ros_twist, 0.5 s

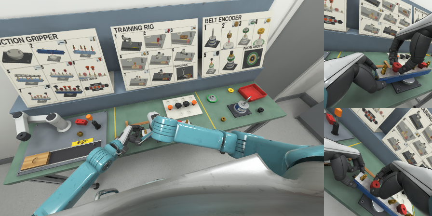R 368 -46 86, 0 2 -100, 100 2 0, 20, tips 15 29 124, 22 64 125, 4 64 125. L 367 4 45, 0 -79 -62, -100 -1 0, 17, tips 15 -26 124, 14 -70 125, 6 -45 63. Base. Head -14 54. Camera 106 -18 615, 56 -14 -81, -25 -97 0

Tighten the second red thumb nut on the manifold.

right_twist: {linear: {x: -0.002, y: 0.001, z: 0.002}, angular: {x: -0.01, y: 0.00, z: -0.48}}
right_gripper: {position: 0.005}
right_thumb: {thumb_x: 0.000, thumb_y: 0.000, thumb_z: 0.000}
right_index: {index_x: 0.000, index_y: 0.000, index_z: 0.000}
right_middle: {middle_x: 0.000, middle_y: 0.000, middle_z: 0.000}
left_twist: {linear: {x: 0.000, y: 0.000, z: 0.000}, angular: {x: 0.00, y: 0.00, z: 0.00}}
left_gripper: {position: 0.001}
left_thumb: {thumb_x: 0.000, thumb_y: 0.000, thumb_z: 0.000}
left_index: {index_x: 0.000, index_y: 0.000, index_z: 0.000}
left_middle: {middle_x: 0.000, middle_y: 0.000, middle_z: 0.000}
cmd_vel: {linear: {x: 0.000, y: 0.000}, angular: {z: 0.000}}
head: {pan: 0.00, tilt: 0.00}
